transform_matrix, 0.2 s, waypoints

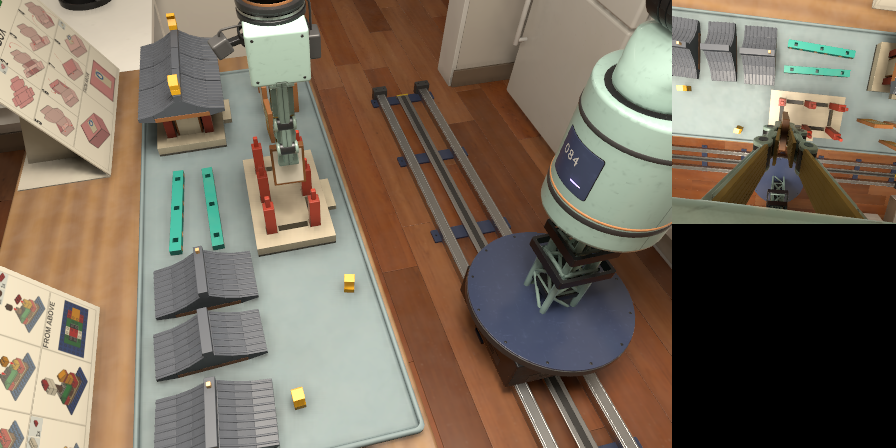R 753 19 218, -1 -1 -100, -5 -100 1, 11. Camera 820 652 771, -15 -63 -76, -97 23 0
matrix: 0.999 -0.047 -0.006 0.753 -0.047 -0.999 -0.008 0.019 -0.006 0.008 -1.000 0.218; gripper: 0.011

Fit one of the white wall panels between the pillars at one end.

matrix: 0.999 -0.041 0.000 0.756 -0.041 -0.999 0.003 0.027 0.000 -0.003 -1.000 0.184; gripper: 0.000
